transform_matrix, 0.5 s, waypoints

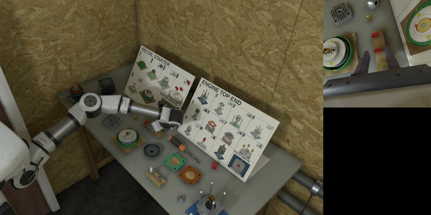R 838 -153 885, 15 68 -72, 98 -22 -1, 38. Base. Camera 26 -820 1886, 61 46 -64, 60 -80 0
matrix: 0.162 0.976 0.148 0.838 0.699 -0.220 0.681 -0.153 0.697 -0.007 -0.717 0.885; gripper: 0.038
base: 0.000 0.000 0.000

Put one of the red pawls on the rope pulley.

matrix: 0.147 0.980 0.135 0.842 0.702 -0.199 0.683 -0.140 0.697 -0.006 -0.717 0.873
